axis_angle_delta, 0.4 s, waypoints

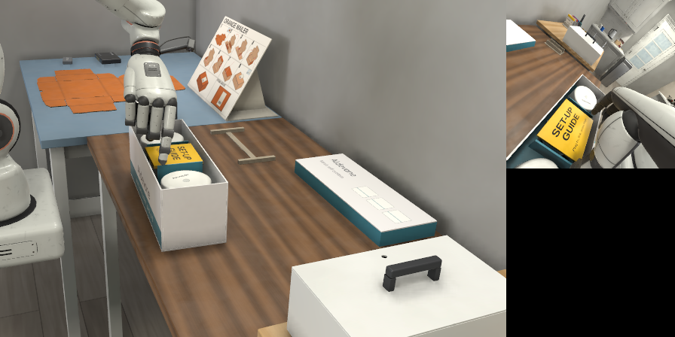R 411 59 157, -9 0 -100, -4 -100 1, 80, tips 21 -3 177, 21 135 178, 9 62 105, -14 56 92, -30 55 84. Base. Camera 116 -1153 655, 37 84 -41, 92 -38 5

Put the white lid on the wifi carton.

position: 0.0 0.0 4.3; rotation: -0.44 -0.90 0.00 0.5; gripper: 8.0; thumb: 0.0 0.1 0.0; index: 0.0 -0.1 0.0; middle: 0.0 0.0 0.0; ring: 0.0 0.0 0.1; little: 0.0 0.0 0.0
base: 0.0 0.0 0.0
